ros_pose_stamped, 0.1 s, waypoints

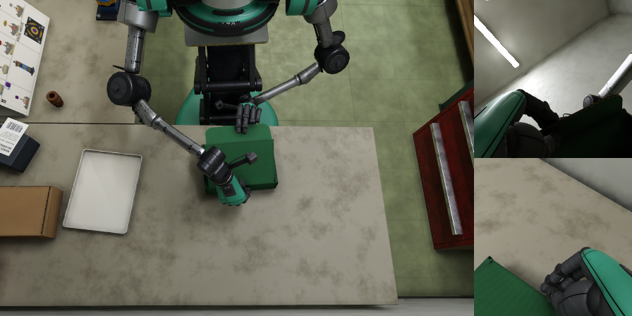R 561 20 63, -36 30 -88, 93 19 -31, 0, tips 16 53 119, 25 55 127, 4 50 125, -10 44 54, -22 43 49. L 412 21 151, 97 -16 19, 18 -3 -98, 0, tips 16 -48 121, 24 -60 125, 6 -61 124, -10 -42 56, -22 -42 51. Base. Camera 830 -54 1111, -33 5 -94, 8 100 3
right_pose: {position: {x: 0.5613, y: 0.0197, z: 0.0628}, orientation: {x: -0.635, y: -0.734, z: 0.004, w: 0.241}}
right_gripper: {position: 0.0000}
right_thumb: {thumb_x: 0.0160, thumb_y: 0.0529, thumb_z: 0.1187}
right_index: {index_x: 0.0251, index_y: 0.0554, index_z: 0.1265}
right_middle: {middle_x: 0.0041, middle_y: 0.0495, middle_z: 0.1252}
right_ring: {ring_x: -0.0098, ring_y: 0.0436, ring_z: 0.0541}
right_little: {little_x: -0.0223, little_y: 0.0429, little_z: 0.0491}
left_pose: {position: {x: 0.4119, y: 0.0207, z: 0.1510}, orientation: {x: -0.413, y: 0.485, z: -0.588, w: 0.498}}
left_gripper: {position: 0.0000}
left_thumb: {thumb_x: 0.0158, thumb_y: -0.0482, thumb_z: 0.1211}
left_index: {index_x: 0.0237, index_y: -0.0600, index_z: 0.1249}
left_middle: {middle_x: 0.0061, middle_y: -0.0610, middle_z: 0.1236}
left_ring: {ring_x: -0.0104, ring_y: -0.0423, ring_z: 0.0563}
left_little: {little_x: -0.0219, little_y: -0.0416, little_z: 0.0512}
base: {forward: 0.0000, left: 0.0000, turn_left: 0.000}

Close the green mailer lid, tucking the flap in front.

right_pose: {position: {x: 0.5491, y: 0.0186, z: 0.0608}, orientation: {x: -0.633, y: -0.734, z: 0.008, w: 0.244}}
right_thumb: {thumb_x: 0.0162, thumb_y: 0.0609, thumb_z: 0.1147}
right_index: {index_x: 0.0216, index_y: 0.0441, index_z: 0.1225}
right_middle: {middle_x: 0.0044, middle_y: 0.0406, middle_z: 0.1202}
right_ring: {ring_x: -0.0103, ring_y: 0.0426, ring_z: 0.0566}
right_little: {little_x: -0.0213, little_y: 0.0414, little_z: 0.0516}
left_pose: {position: {x: 0.4099, y: 0.0208, z: 0.1530}, orientation: {x: -0.402, y: 0.475, z: -0.596, w: 0.507}}
left_thumb: {thumb_x: 0.0195, thumb_y: -0.0712, thumb_z: 0.1081}
left_index: {index_x: 0.0214, index_y: -0.0443, index_z: 0.1188}
left_middle: {middle_x: 0.0055, middle_y: -0.0485, middle_z: 0.1183}
left_ring: {ring_x: -0.0097, ring_y: -0.0418, ring_z: 0.0567}
left_little: {little_x: -0.0213, little_y: -0.0408, little_z: 0.0518}
base: {forward: 0.0002, left: 0.0001, turn_left: -0.001}
